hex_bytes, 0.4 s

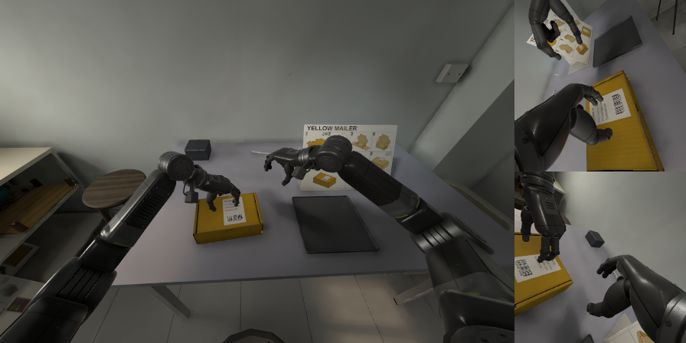R 74 395 448, -19 96 20, -66 -27 70, 62, tips 15 8 125, 24 86 126, 7 85 126, -10 40 66, -21 39 59. L -108 477 376, -2 100 -1, -91 -2 -42, 60, tips 15 -14 125, 24 -89 126, 5 -89 126, -10 -40 66, -22 -39 60. Base. Head -15 36. Camera 592, 1 65 76, 100 -2 0

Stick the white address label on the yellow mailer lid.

8127FD7F48008008005A9800800800800800800800800800800800800800800800715BFE67B93F7C860C57880080080080586080F80D889807800800800800800800800800800800800
